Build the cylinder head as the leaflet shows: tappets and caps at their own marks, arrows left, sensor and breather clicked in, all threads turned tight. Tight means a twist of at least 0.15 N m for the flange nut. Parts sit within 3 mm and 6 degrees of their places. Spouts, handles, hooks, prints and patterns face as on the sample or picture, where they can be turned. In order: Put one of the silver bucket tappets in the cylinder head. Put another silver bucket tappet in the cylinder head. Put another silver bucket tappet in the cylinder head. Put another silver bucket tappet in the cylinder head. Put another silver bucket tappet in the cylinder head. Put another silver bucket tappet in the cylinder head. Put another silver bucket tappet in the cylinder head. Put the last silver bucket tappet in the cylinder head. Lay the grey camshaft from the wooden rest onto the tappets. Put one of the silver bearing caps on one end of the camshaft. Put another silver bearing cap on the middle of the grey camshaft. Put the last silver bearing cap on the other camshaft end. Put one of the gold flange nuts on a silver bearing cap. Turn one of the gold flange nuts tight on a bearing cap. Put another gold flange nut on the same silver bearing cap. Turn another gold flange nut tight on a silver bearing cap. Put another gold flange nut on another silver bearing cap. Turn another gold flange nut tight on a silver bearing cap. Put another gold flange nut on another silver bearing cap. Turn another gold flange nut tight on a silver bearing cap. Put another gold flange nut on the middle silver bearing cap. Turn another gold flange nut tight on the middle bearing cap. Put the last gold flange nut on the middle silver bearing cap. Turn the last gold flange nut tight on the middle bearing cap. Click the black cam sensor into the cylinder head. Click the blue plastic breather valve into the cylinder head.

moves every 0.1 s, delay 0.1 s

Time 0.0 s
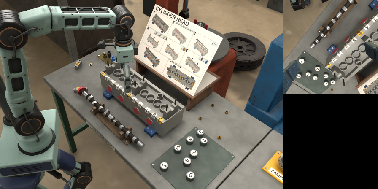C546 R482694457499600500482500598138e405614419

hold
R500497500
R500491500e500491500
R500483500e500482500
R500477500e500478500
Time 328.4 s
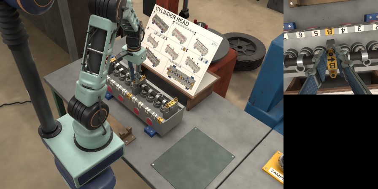C546 R490729497501600500414501552021e475600434

R500500500499444500500
R500500500500444501500
R500500500500445501500
R500501500500445500500
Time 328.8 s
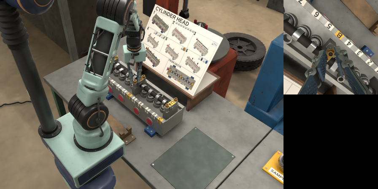C546 R490729497500600500404500471021e481601433

R500501500500445500500
R500500500500444500500
R500500500500445500500
R500500500500444500500
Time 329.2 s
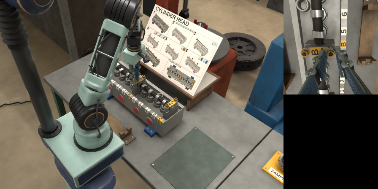C546 R491729497500600499456500410021e486602431

R500500500500445500500
R500500500500445500500
R500500500500445500500
R500500500500445500500
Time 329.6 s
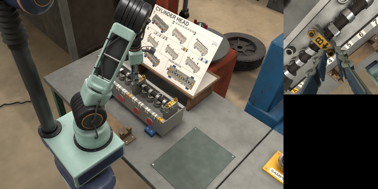C546 R491729497500600499537499407021e493605429

R500500500500445500500
R500500500500447500500e525514493
R500500500500461500500
R500501500500477500500
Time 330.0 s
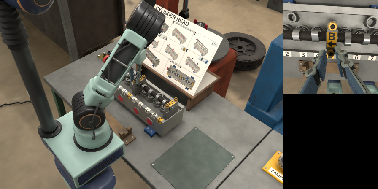C546 R491729497501600499589499454021e503610426

R499500500500489500500
R500500500
hold
R500501500500501500479
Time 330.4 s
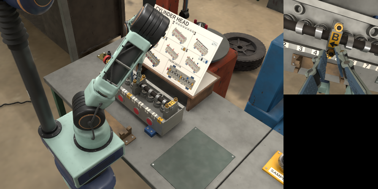C546 R491729497501600499597499474021e506612426

hold
R500500500
hold
hold
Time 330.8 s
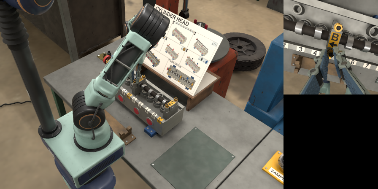C546 R491729497501600499596499474013e506612426

hold
hold
hold
R500500500500519500500
R500500500500539500500
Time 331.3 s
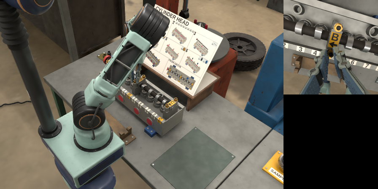C546 R491729497501600499596499474013e506612426

R500500500500550500500
R500500500500553500500
R500500500500554500500
R500500500500556500500
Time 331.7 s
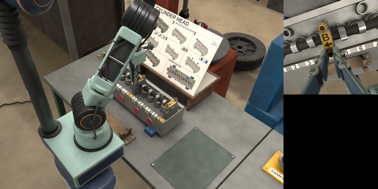C546 R491730497500600499559499419013e498607428

R500500500500555500500
R500500500500556500500
R500500500500555499500
R500500500500555499500
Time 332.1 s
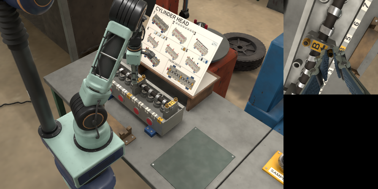C546 R491730497500600499479499402013e489603430

R500500500500555500500
R500500500500555500500
R500500500500556500500
R500500500500556500500
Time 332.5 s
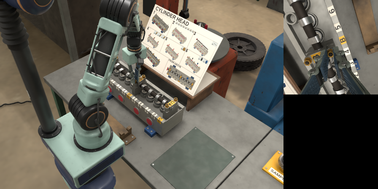C546 R491730497500600499420500440013e482602432

R500500500500555499500
R500500500500555499500
R500500500500555500500
R500500500500555500500
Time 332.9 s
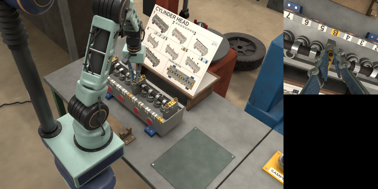C546 R490730497500600499404500529013e477601434

R500500500500555500500
R500500500500556499500e494499502
R500500500500555499500
R500500500500555500500
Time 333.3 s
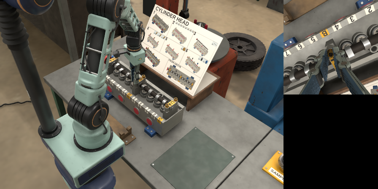C546 R490730497500600499457501590013e474600435

R500500500500556500500
R500500500501555500500
R500500500501556499500
R500500500500556499500
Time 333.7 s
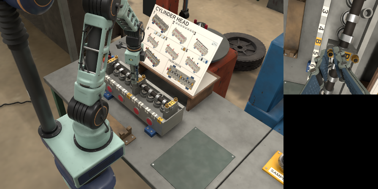C546 R490730497500600499537501593013e470600437

R500500500500555499500
R500500500501555499500
R500500500501555499500
R500500500500553499500
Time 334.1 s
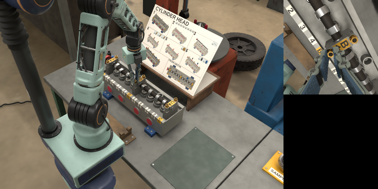C546 R490730497500600499593500536013e467600438

R500500500500539500500
R500500500500524500510
R500500500500511500508
hold
